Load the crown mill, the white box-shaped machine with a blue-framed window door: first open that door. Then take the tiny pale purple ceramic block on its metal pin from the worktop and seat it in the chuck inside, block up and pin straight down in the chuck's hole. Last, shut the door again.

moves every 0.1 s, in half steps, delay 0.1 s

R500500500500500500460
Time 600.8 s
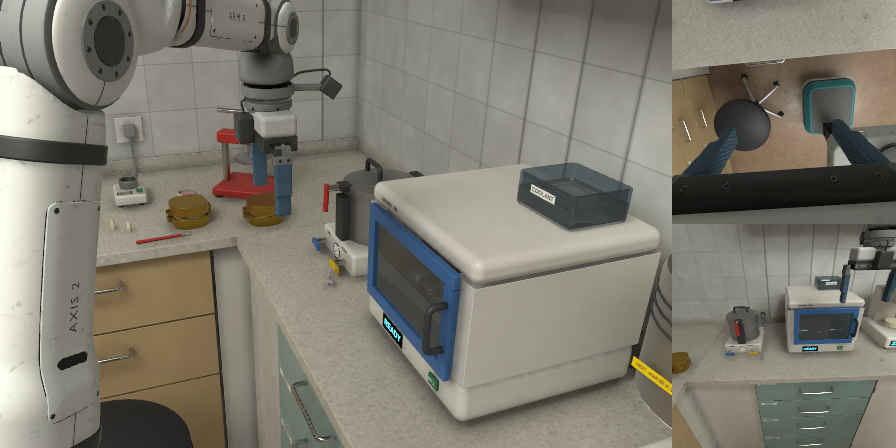C524 R474582450500600499536499407110e444515363

R501504507500498500460
R504512518503494499460
R509528539507488499460
R513542561510480498460
R515554578513476498460
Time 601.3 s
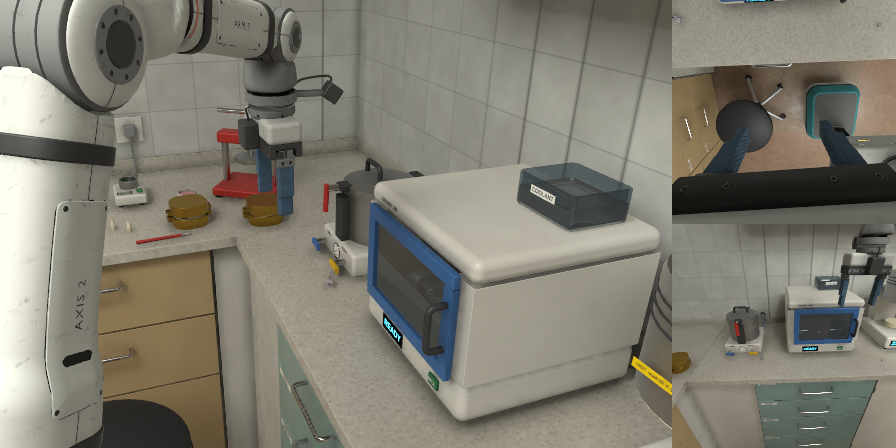C524 R475586456501600503542502409076e445516367

R518562589515474497465
R518566589515472497500
R517568588514472494500
R514572589514474494500
R512572588514474494500
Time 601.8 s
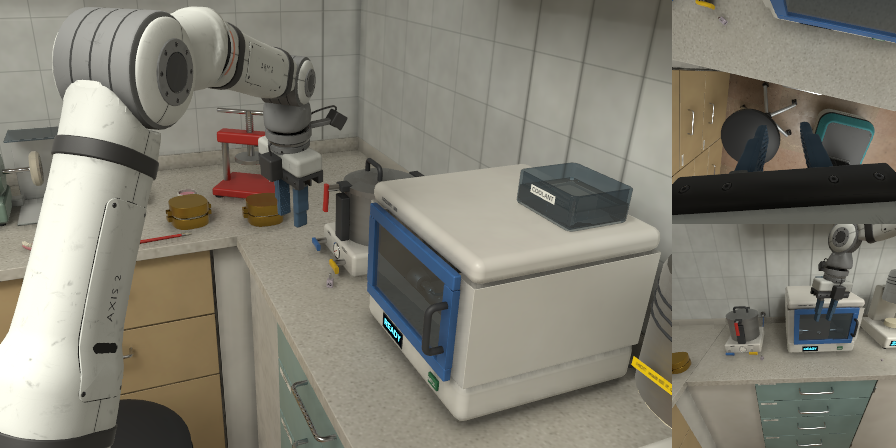C524 R479603480502599515564510424037e450524383

R515572587515474492500
R516574585516474491500
R514576584517474489500
R513574586517474489500
R513574586518474487500
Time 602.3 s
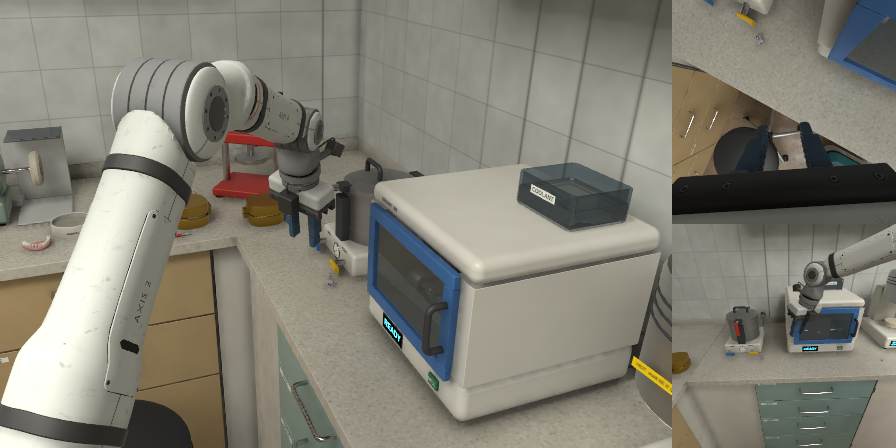C524 R483624503504596529581514443037e454537401

R514576584519474485500
R517576584519476485500
R520576581519478485500
R521576579520480484500
R522578578518482483500
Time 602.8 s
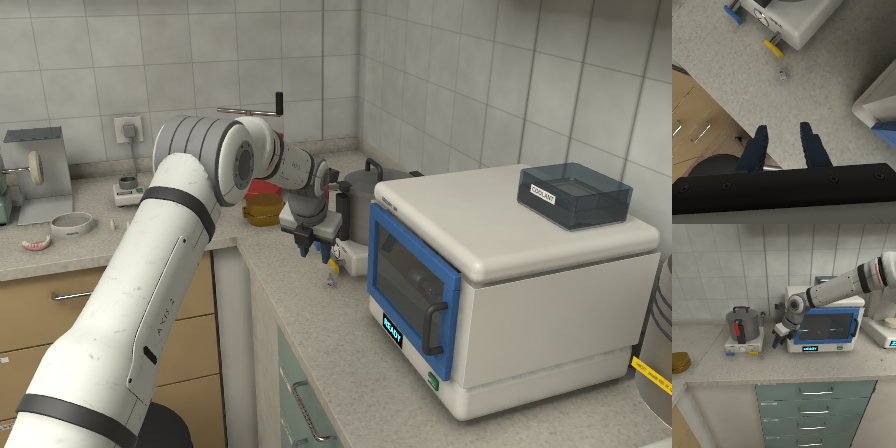C524 R488645526508589545593510465037e458556416

R522574573517484484500
R522570569516486486500
R519554553516490488500
R511536535512494490500
R506516519507496495500
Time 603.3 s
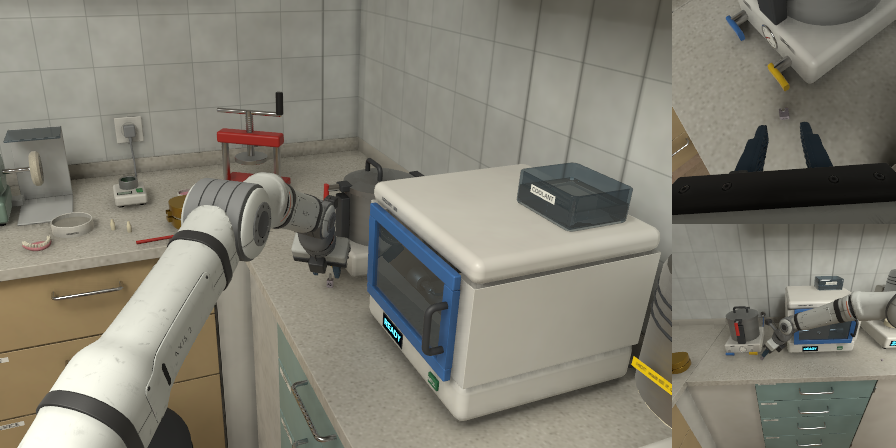C524 R494663543512581558598501478037e461579427

hold
R502502501
hold
hold
R500500500
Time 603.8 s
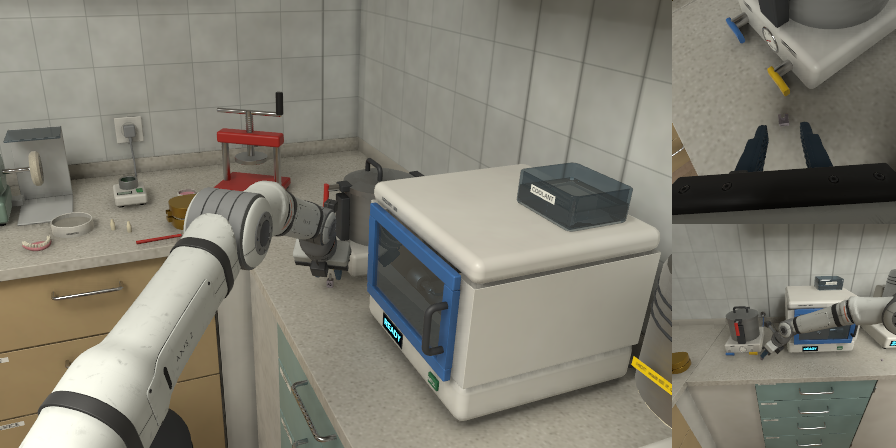C524 R494664545512579560598500479037e462583428

R501504503
R501514507
R501524512498498499500
R501530514
R503528515501498498500
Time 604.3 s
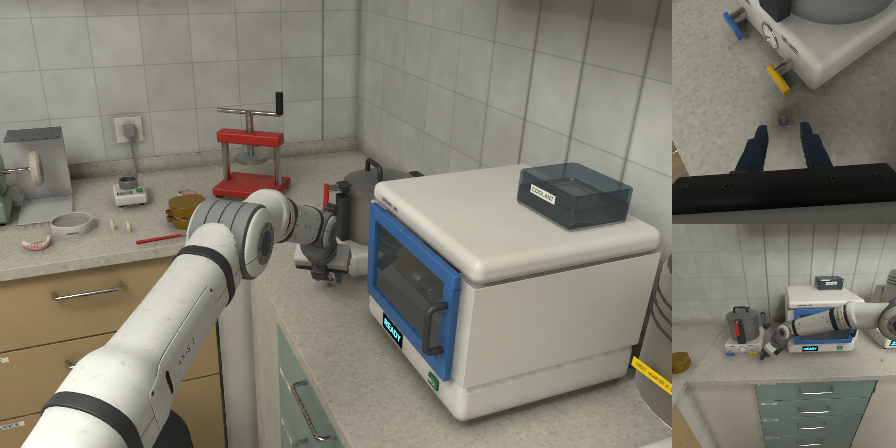C524 R494668547512580559598500480037e462587429

R503522511
R501516507500498500464
R500508504
hold
hold
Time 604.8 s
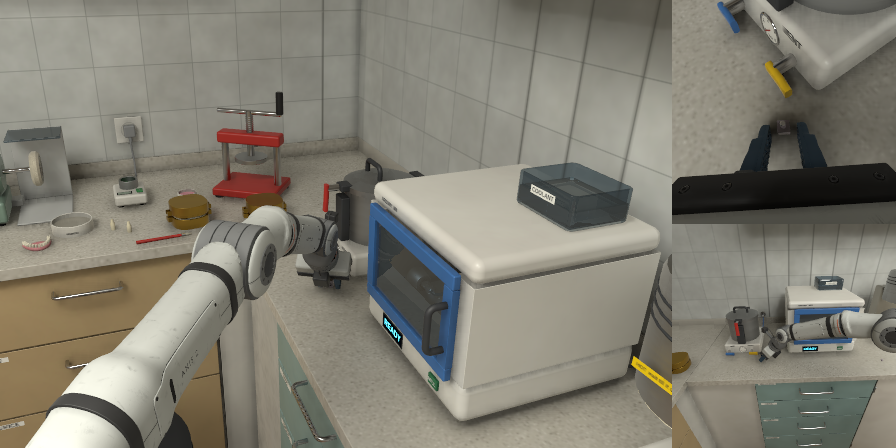C524 R495673549512580559598499482025e462595431

hold
hold
hold
R500494500
R501488498
R497482489496496498500
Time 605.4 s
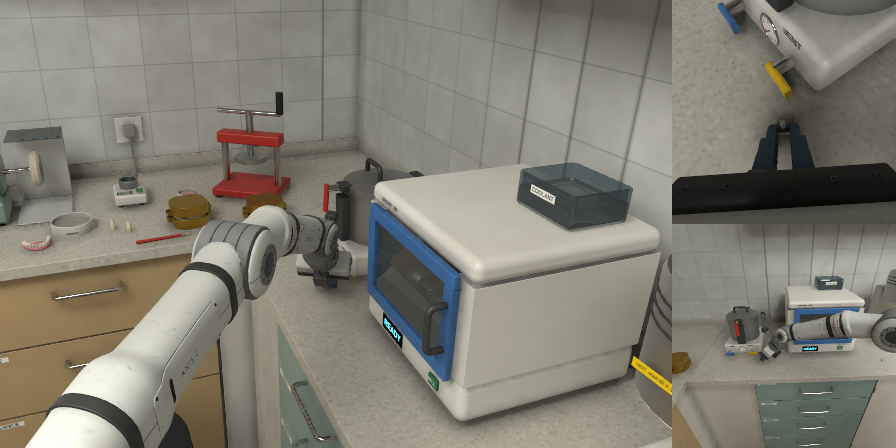C524 R495672549512580559598499482013e462595431

R491478475488492496500
R483480450475486491500
R476488426465478486500
R479492407456472481500
R489492397450468478500
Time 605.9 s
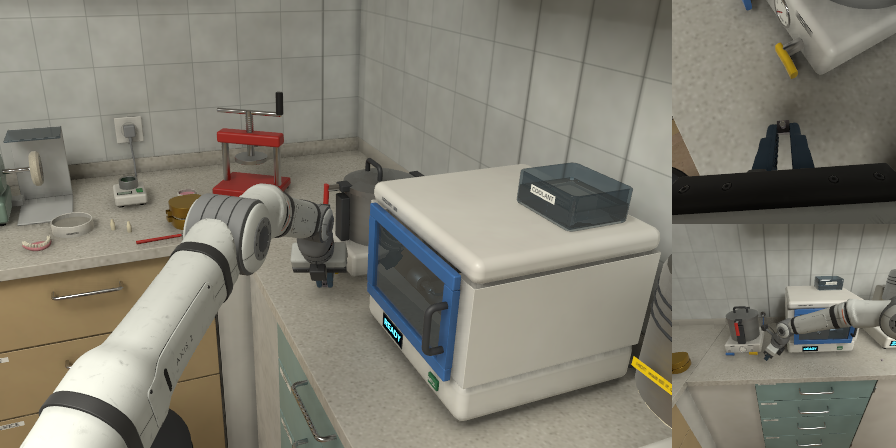C524 R492668539511587547599491493013e461583428

R500490394445468475500
R513486391442468473500
R514486389440466473500
R509490389439466474500
R502498390436468475500
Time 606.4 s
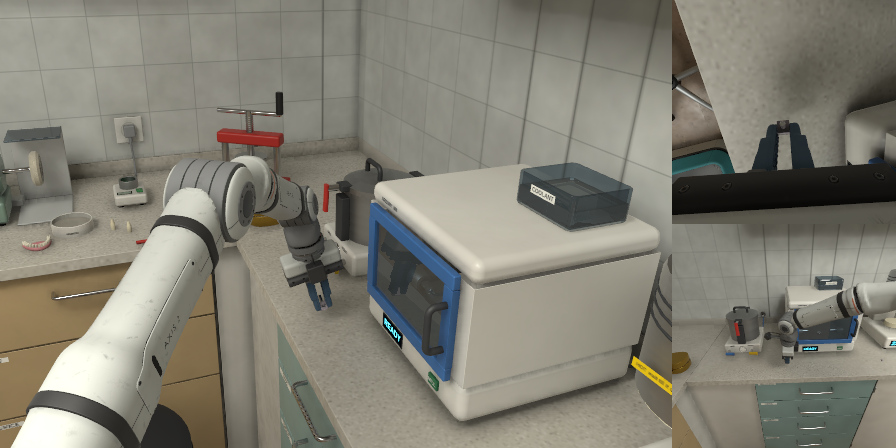C524 R492665511524597506591475532013e456571425

R501506392434470474500
R511512395433474473500
R524514400432478475500
R530520414439484479500
R528524431452488484500
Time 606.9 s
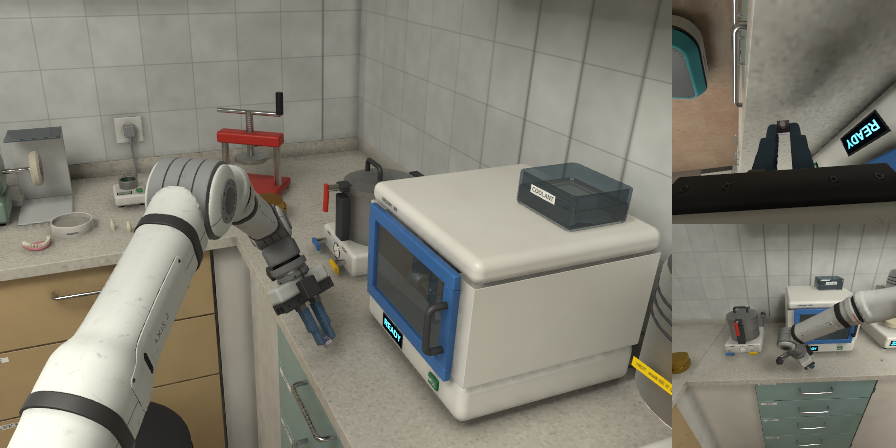C524 R495666482549578461573487567013e451573427

R518526453467492489500
R509524475480496494500
R505518491
R501510498
hold
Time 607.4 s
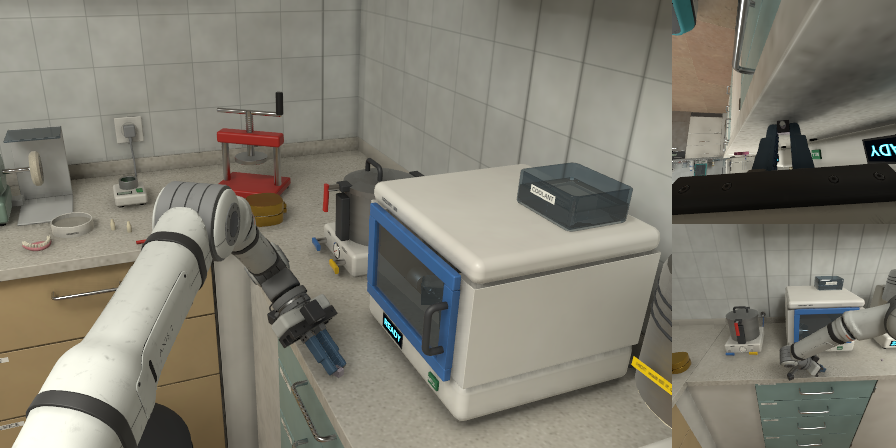C524 R499671471558560445568500573013e451581430

hold
R500500500500500500500
hold
hold
hold
R500500500500500500523
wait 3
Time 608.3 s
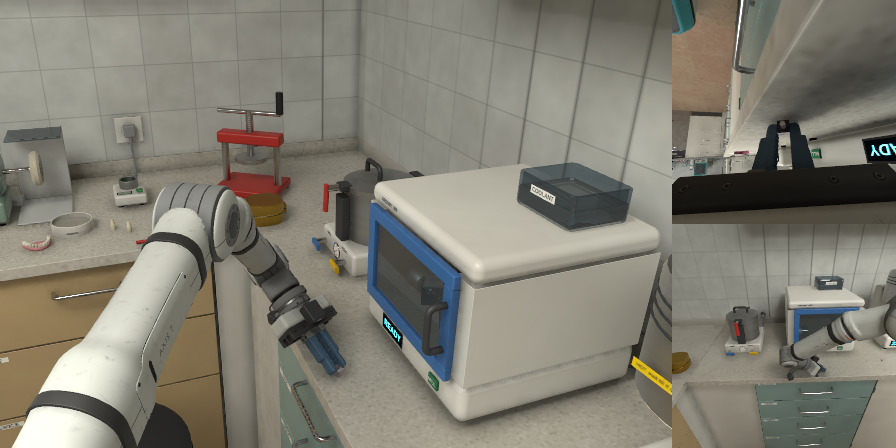C524 R499671471558560445568500573013e451581430

hold
hold
hold
R500500500
hold
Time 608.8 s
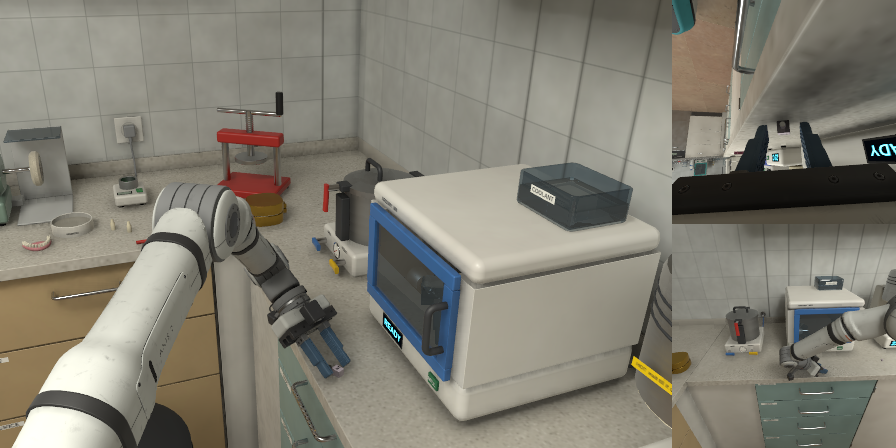C524 R499672471558560445568500573036e451581430

R500496500
R499492497503500499510
R494480490510506498500
R487466482520512497500
R478458468532522495500
R469458456544530494500
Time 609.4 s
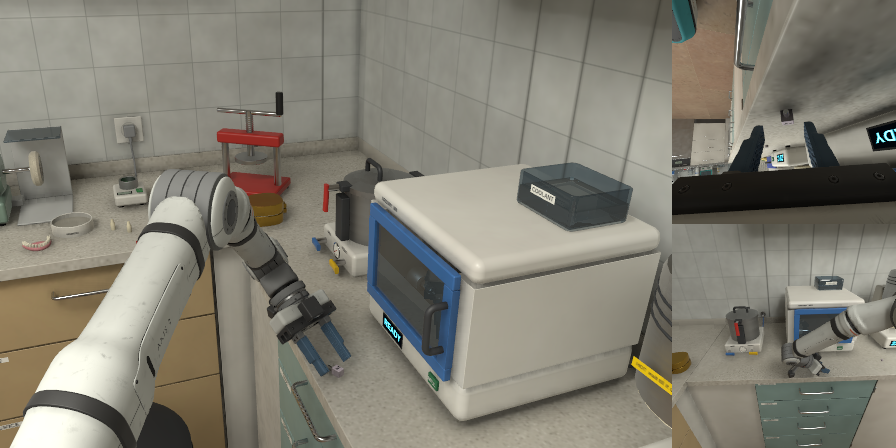C524 R498668469557563448571493570046e451574428

R469460452551540493500
R473460449553546494500
R489458449553550494500
R507454449552554496500
R525450452549556497500
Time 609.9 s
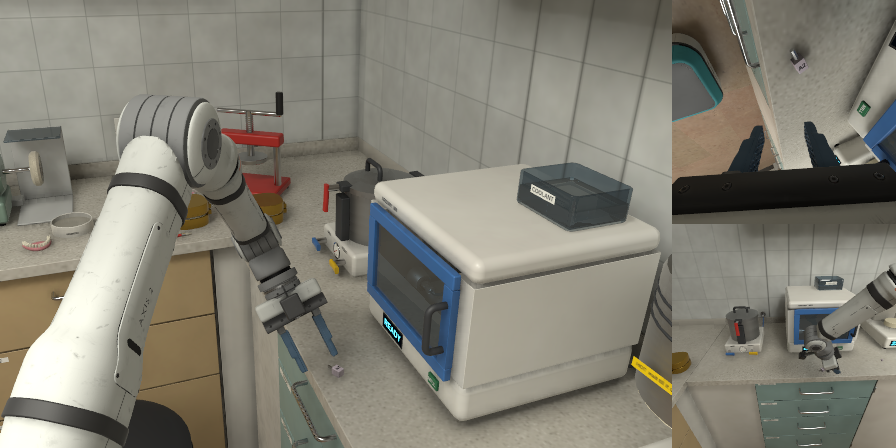C524 R491657456545581463589463529046e450547411

R538448454547556498500
R546446456547558498500
R549442458545558497500
R556440467546556495500
R562436477546556495500
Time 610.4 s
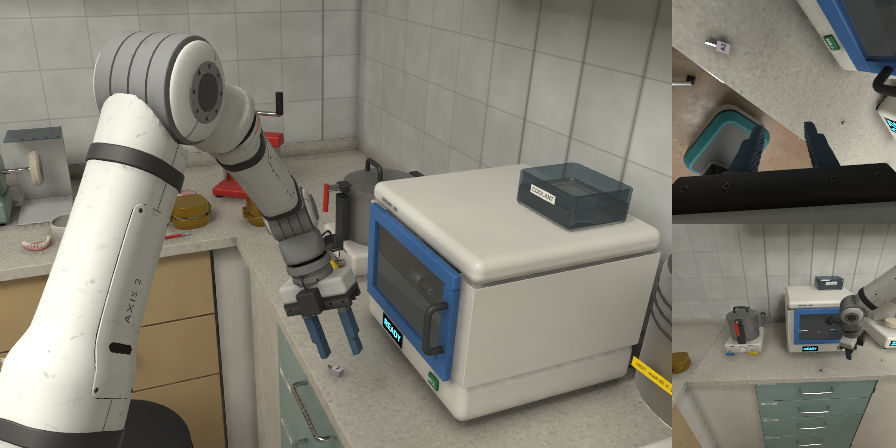C524 R501643444533593482585462462046e455528389

R571430486548556496500
R576428493548554494500
R573432496544548494500
R564440495537542495500
R548456496528530494500
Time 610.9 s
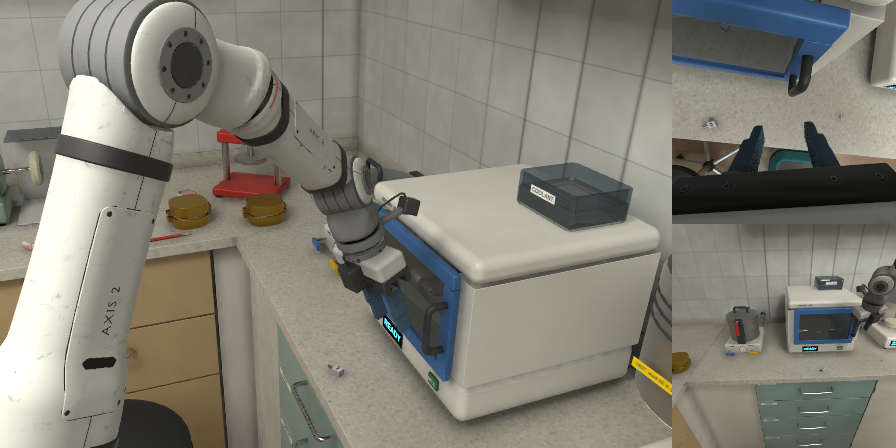C524 R520624440535593507551488415046e457520371

R530472498520520497500
R514486499510510498500
hold
R502498501
hold
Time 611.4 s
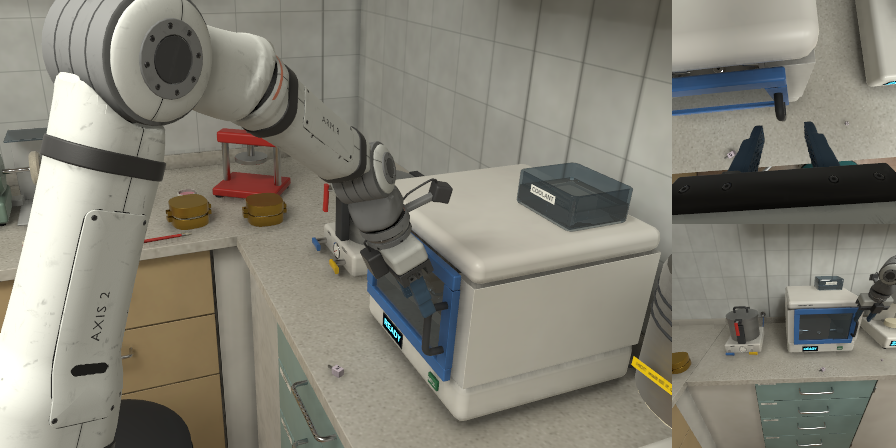C524 R527618439539591515535501406046e457518366

R500500500
R502508501
R505516503
R511532506
R516544508
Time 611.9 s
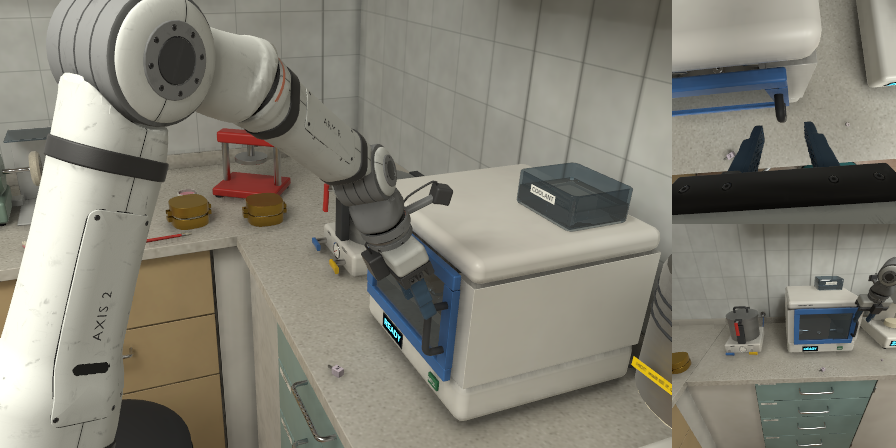C524 R528619439539591515535500406046e457518367

R517550511498498499500
R517548511
R512538507
R507524504500500500460
R504510502500500500460
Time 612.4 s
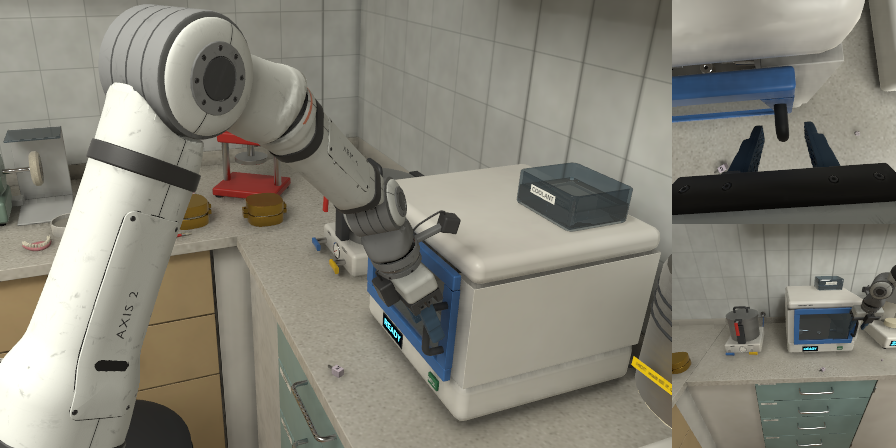C524 R532631442539591515536499407046e464523374

R500502500500500500460
R500500500500500500460
R500500500500500500466
hold
hold
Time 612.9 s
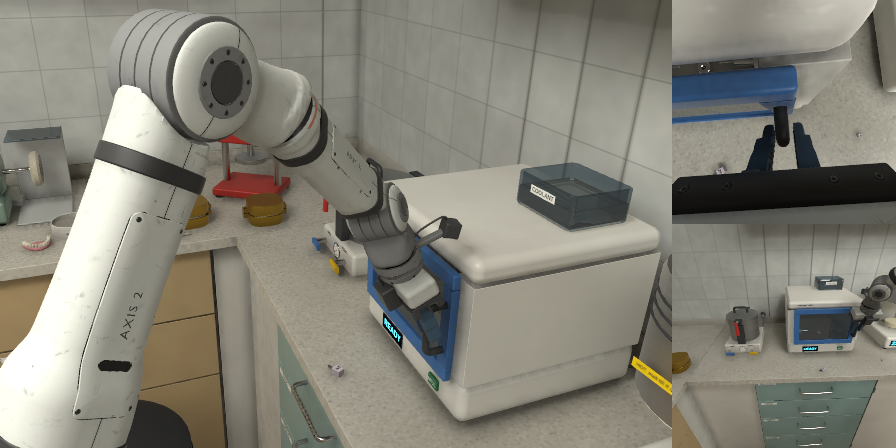C524 R533633442539591515536500407016e464524375

hold
R498500499
R488500496500504500500
R472500494500510500500
R445500489500522500500
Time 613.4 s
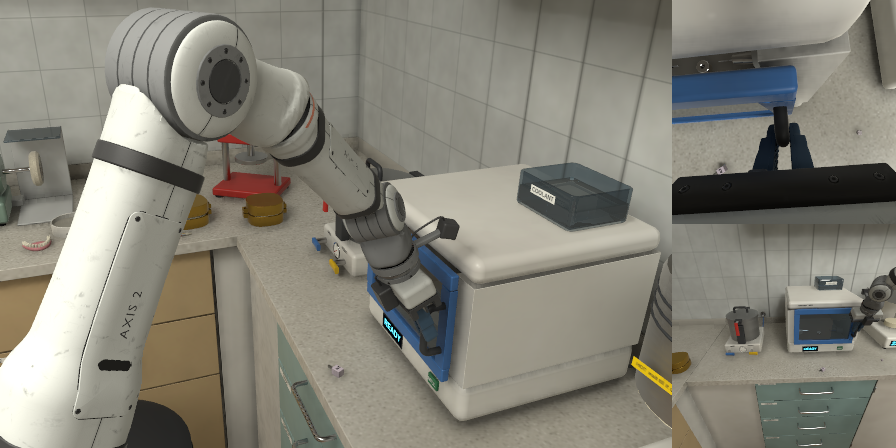C524 R531633442540591514534499406012e464523375

R422500488500530500500
R404500492500536500500
R394500498500540500500
R390500507501540503500
R390502514501540503500
